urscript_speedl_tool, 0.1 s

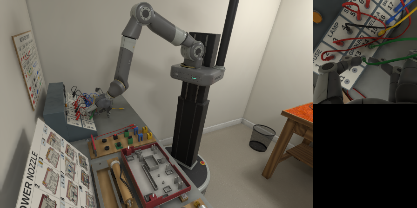R -373 529 913, -66 75 5, 46 34 82, 15, tips 0 -20 158, 30 122 159, 0 18 161, -30 122 159. Base. Camera 609, 3 43 90, 100 -6 0

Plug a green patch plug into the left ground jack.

speedl(in_tool([0.000, 0.000, 0.000, 0.00, 0.00, 0.00]), a=5)
rq_move(243)
set_thumb([0.000, 0.024, 0.000])
set_index([0.000, 0.000, 0.000])
set_middle([0.000, -0.031, -0.005])
set_ring([0.000, 0.000, 0.000])
set_base([0.000, 0.000, 0.00])
